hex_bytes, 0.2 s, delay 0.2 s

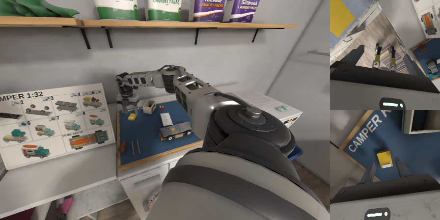R -208 411 539, 0 100 0, 99 0 -13, 56. L -408 124 47, 0 100 0, 53 0 85, 110. Base. Head -58 36. Camera 469, 0 59 81, 100 0 0

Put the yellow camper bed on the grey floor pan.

7FB8048908017FE7E37EC800800800800800800000800800800800800
